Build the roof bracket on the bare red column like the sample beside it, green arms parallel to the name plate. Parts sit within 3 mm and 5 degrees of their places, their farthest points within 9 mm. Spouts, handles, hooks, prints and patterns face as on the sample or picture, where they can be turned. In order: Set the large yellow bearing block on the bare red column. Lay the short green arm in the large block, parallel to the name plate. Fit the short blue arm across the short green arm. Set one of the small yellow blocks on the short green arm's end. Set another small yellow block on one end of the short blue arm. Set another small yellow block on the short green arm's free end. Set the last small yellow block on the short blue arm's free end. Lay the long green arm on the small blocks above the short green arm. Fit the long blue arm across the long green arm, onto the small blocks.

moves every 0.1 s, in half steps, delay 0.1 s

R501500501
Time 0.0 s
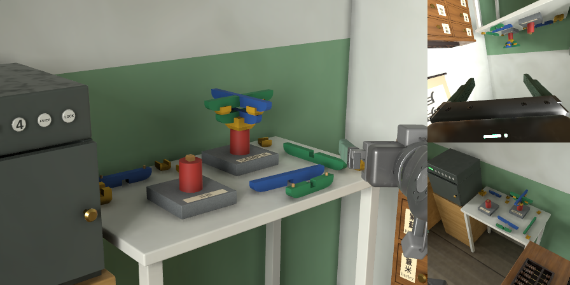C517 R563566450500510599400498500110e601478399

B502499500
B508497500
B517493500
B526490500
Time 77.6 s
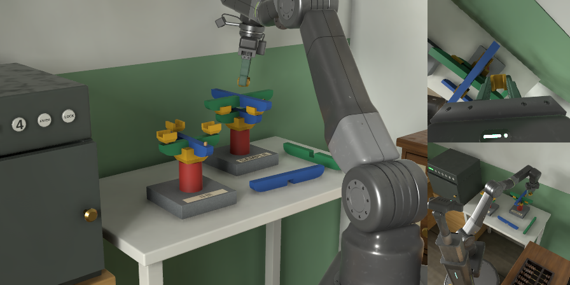C517 R524584660485599502518501598031e554520565

R462474399499528501500
R465484396499528501500
R468490394500528500500
R470494392500528500500
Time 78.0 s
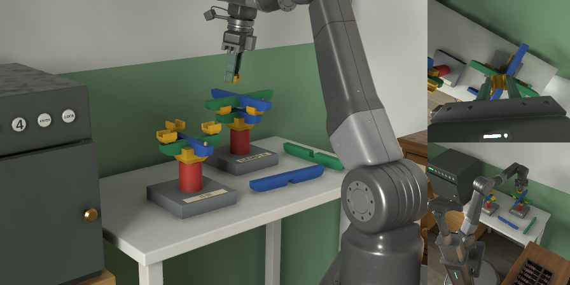C517 R515579635485599506541500591031e557508546

R470498392500528500500
R473504393499528499500
R475508393497526500500
R478512393499526501500
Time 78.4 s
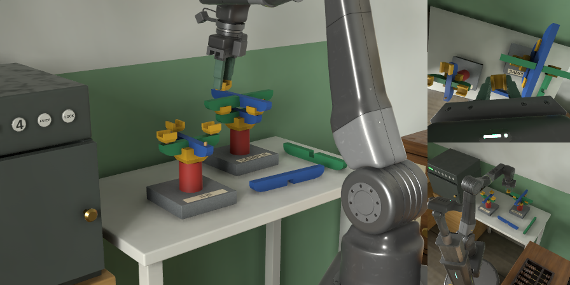C517 R509580615487599509558500582031e561502529

R480514391500528500500
R480516391500528500500
R480520394500528500500
R481526396499524501500
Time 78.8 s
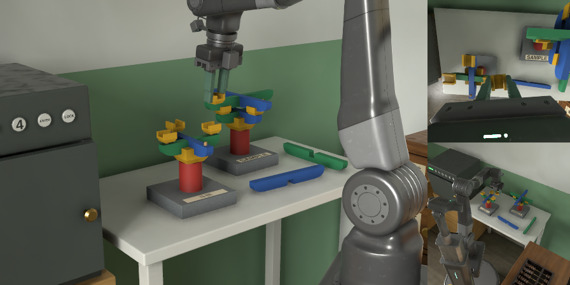C517 R505583592489599512573500568031e568499515

R481528399497518500500
R484530411497512500500
R488532427
R492528453
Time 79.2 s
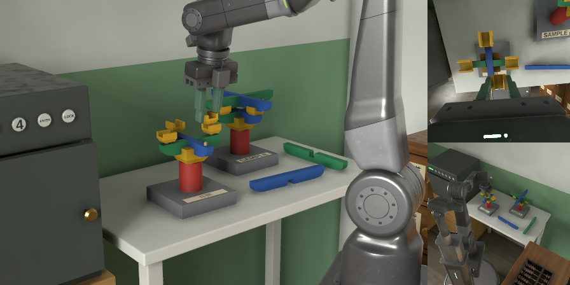C517 R501590571491599512581500559031e573498509

R496524474500500500500
R499514490
R500504497
hold
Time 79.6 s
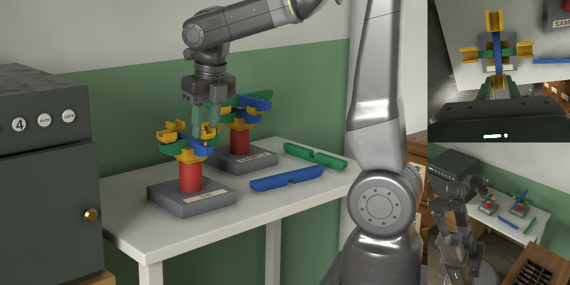C517 R500594566491599512581500558031e573498509

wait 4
R501500501
R501502501
hold
hold
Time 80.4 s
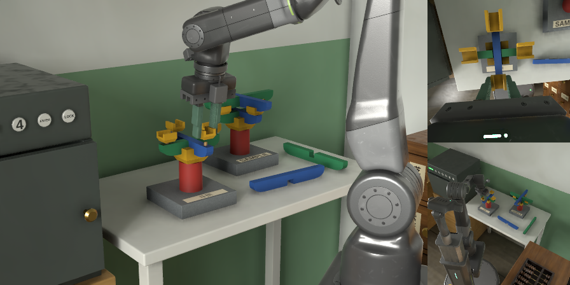C517 R500594566491599512581500558031e573498509

R500498500
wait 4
R501506501501500501500
R501512501
R501514501501500501500
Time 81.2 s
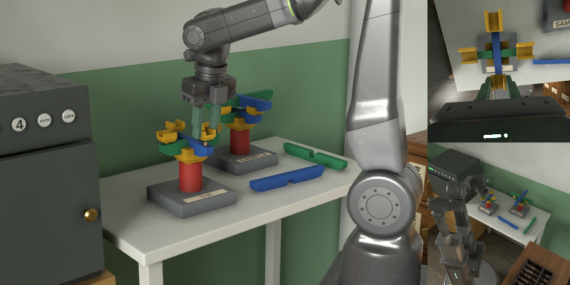C517 R500596567490599513581501558031e572498509

R500512500501500501516
R500508500
hold
hold
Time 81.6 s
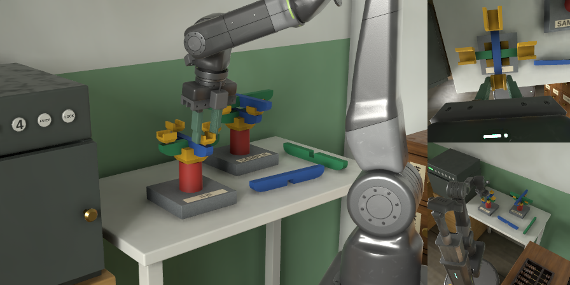C517 R500598567490599513581501558047e572498510

hold
R501498499
hold
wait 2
R501488499
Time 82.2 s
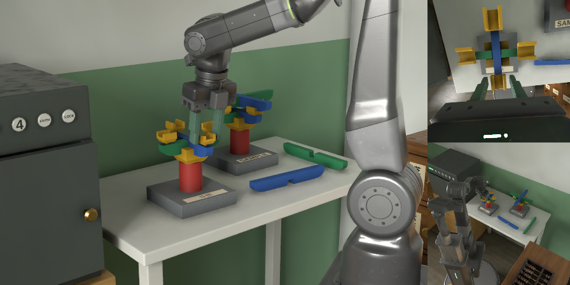C517 R500597567490599513581501558047e572498510

R504474499
R508456500
R515446505500500500484
R523450520501500501500
